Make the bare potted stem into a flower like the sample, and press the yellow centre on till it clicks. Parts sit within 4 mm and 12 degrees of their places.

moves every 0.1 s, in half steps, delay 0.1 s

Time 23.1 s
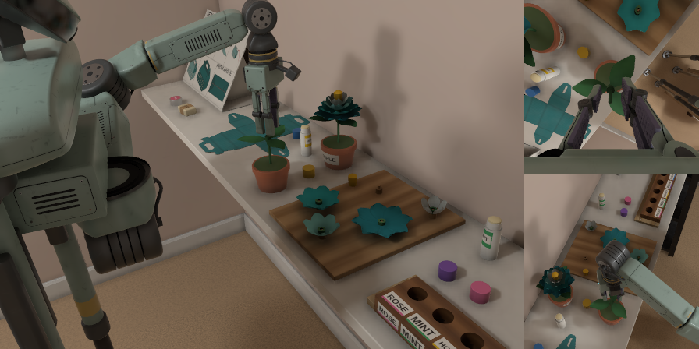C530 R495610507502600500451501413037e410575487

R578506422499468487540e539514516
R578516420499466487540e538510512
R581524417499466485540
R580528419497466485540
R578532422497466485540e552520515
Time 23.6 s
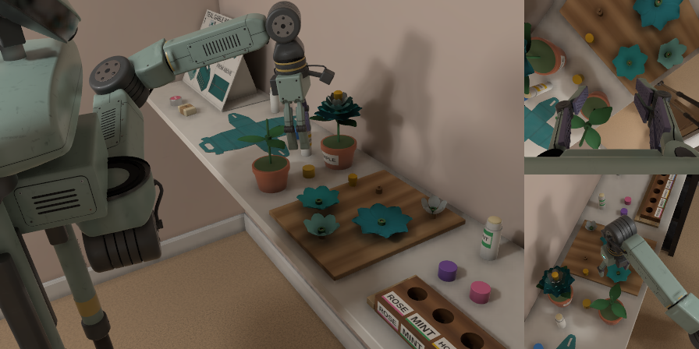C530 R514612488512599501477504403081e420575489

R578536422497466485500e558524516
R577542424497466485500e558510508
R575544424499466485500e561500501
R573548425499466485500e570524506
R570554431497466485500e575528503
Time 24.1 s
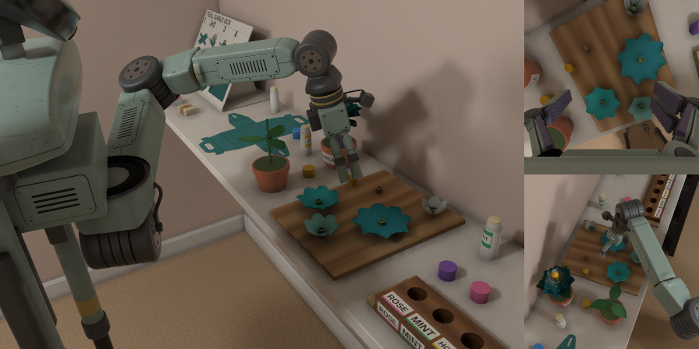C530 R534621468523597505508503400120e435577491

R564560438497468487500e567520500
R549558449498474489500
R531548468500484492500
R515536487
R505518497
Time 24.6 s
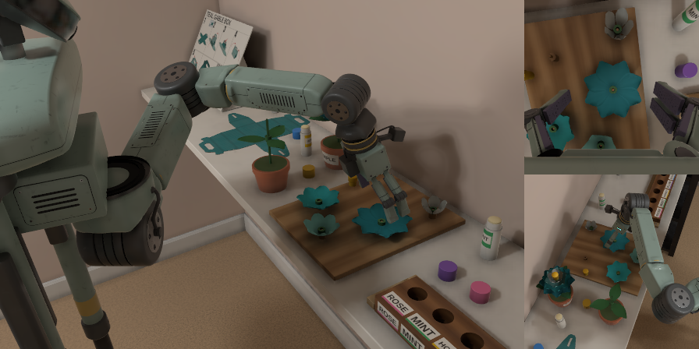C530 R549635453530595511532500405120e451581491

R500506500
hold
hold
R500512502
R500524500500498500500
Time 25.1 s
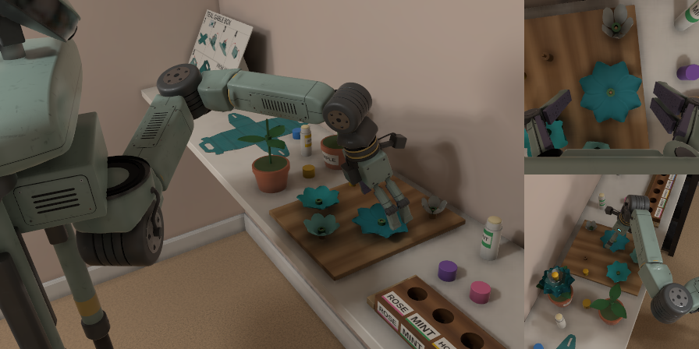C530 R549638453531594511532500405120e451582491

R500534500
R500536500
R500530500
R500518500500500500487
R500508500
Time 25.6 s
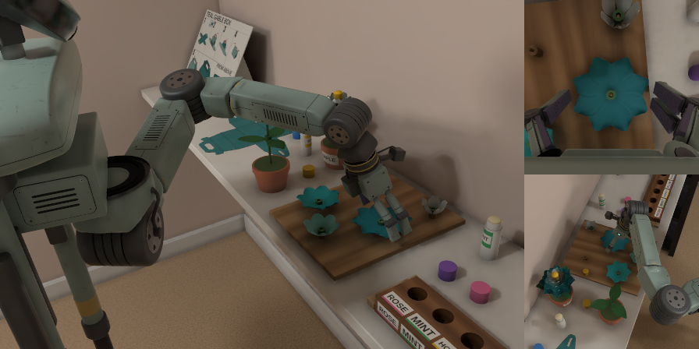C530 R549645453531594511533500406120e452585491

R500504500
hold
hold
R500490500
R498476502500500500497
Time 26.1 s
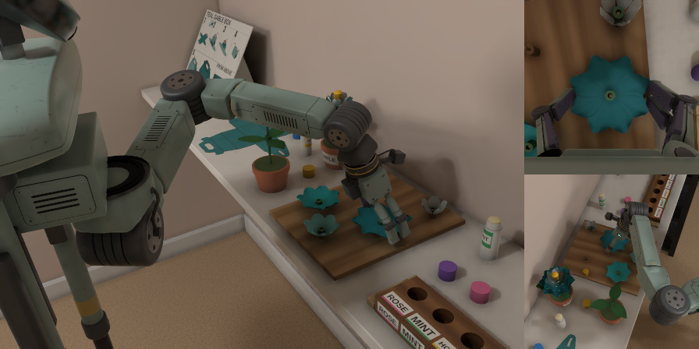C530 R549646453531595511533500406109e452586492

R492452511500498500500
R481432523500494500500
R466420538500490500500
R451420547500486500500
R443426556500484500500
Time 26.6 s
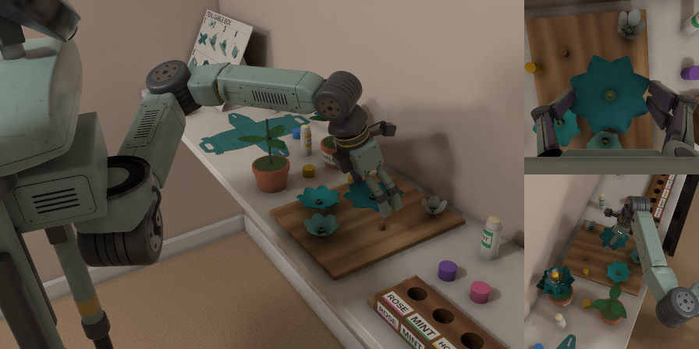C530 R544631459531594512538500408109e446580491

R440434561500486500500
R437438565500486502500
R435442568500486502500
R433446568500486502500
R432450570502484500500
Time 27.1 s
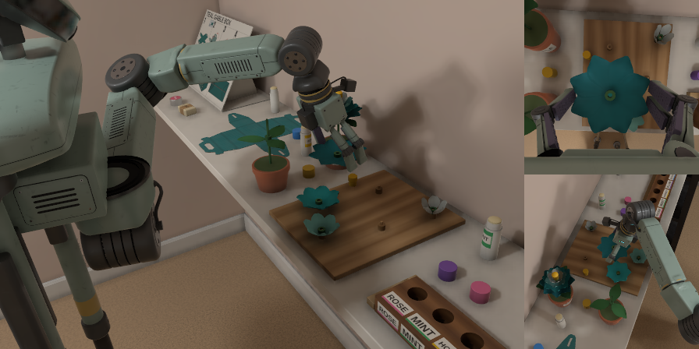C530 R528614475529594516550499413109e427575490

R432454570502484500500
R430456571500486502500
R429460575500486502500
R427466575500484500500e446508487
R425474576502484500500
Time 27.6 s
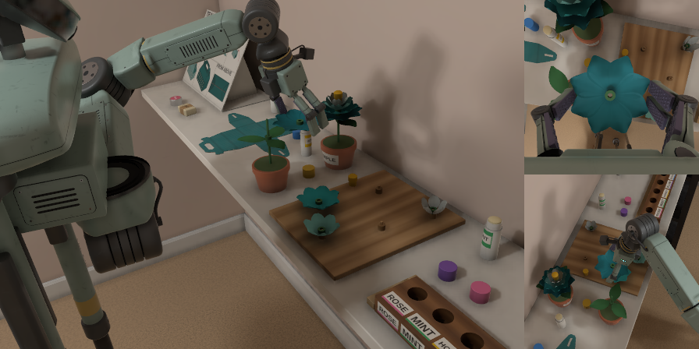C530 R509603494526595519561500420109e409574486

R427484575502486500500
R437500565500488502500
R453516549500492502500
R474526527
R490528510502498500500
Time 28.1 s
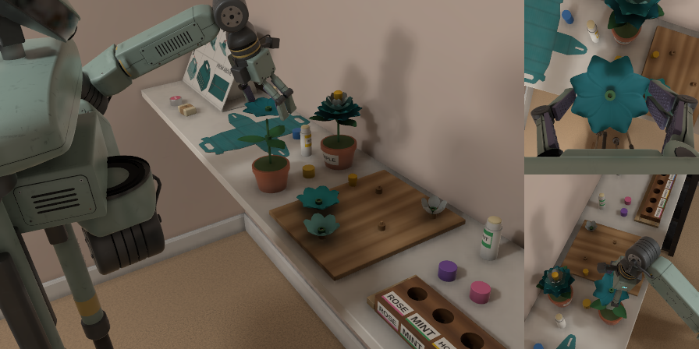C530 R494602509524595522568500427109e397578483

R498518502
R500508500
hold
hold
R500504498
R500508498
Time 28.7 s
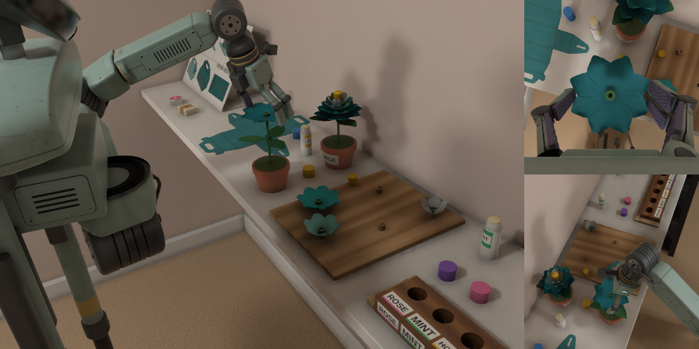C530 R493605510524594523569500427109e395580483

R500512498
R500518500
R498528500
R498538500
R500542500
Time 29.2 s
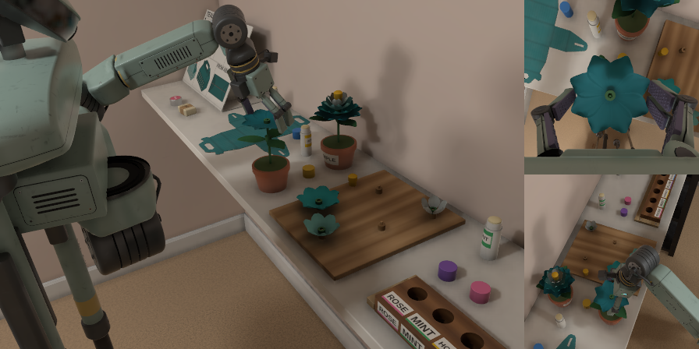C530 R493610510524594523569500427109e394582483

R502540500
R500528500
R500514500500500500509
hold
hold
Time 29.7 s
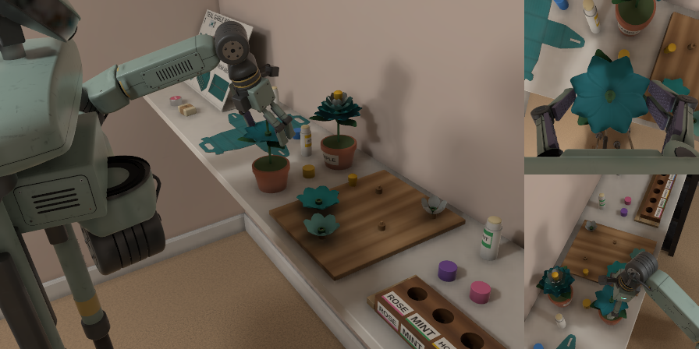C530 R493617510524594523569500427111e393586484

hold
hold
hold
hold
hold
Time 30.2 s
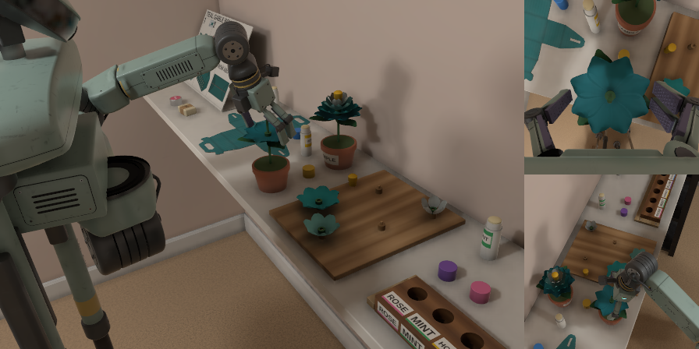C530 R493617510524594523569500427118e393586484

hold
R500488500
R500474498500500500491
R506454491
R514442482500502500500
R533444458500506500500
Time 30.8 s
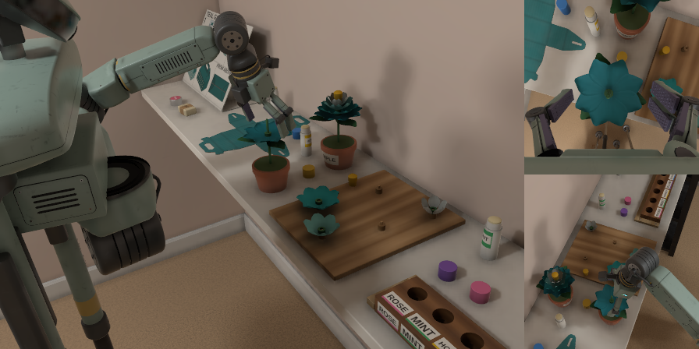C530 R494610509524594523569500427112e394583484

R550454435500510500500
R564476417500512502500
R567502412498512502500
R566534418498512502500
R558560426498512500500
